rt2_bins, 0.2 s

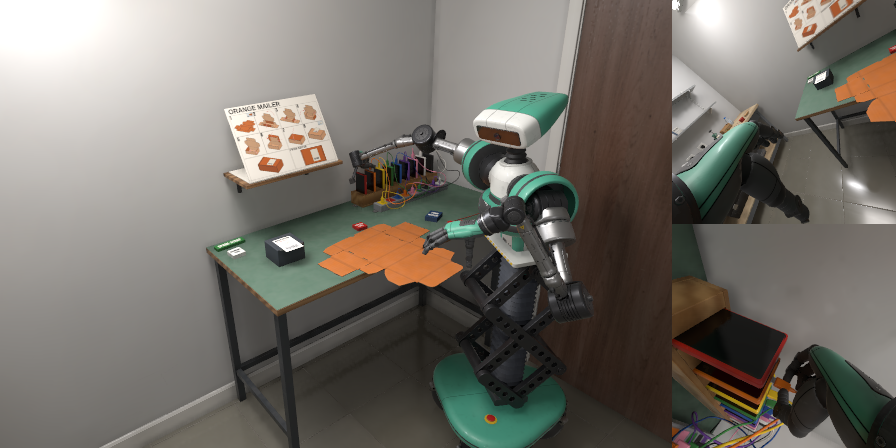R 374 -775 1030, -82 -42 -39, 47 -88 -5, 2, tips 18 35 106, 19 58 107, 6 46 63, -10 43 56, -22 42 51. L 370 342 1129, 24 -13 -96, -84 46 -27, 96, tips 15 12 123, 21 -106 124, 4 -106 125, -13 -107 122, -28 -104 102. Base. Camera 778 1450 1763, -9 -90 -42, -99 11 -4

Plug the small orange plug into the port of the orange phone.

0 128 128 128 128 128 128 254 128 130 128 128 126 127 128 128 128 128 128 128 128 128 128 128 128 128 128 128 128 0 128 128 128 128 128 128 128 128 128 128 128 128 128 128 128 128 128 128
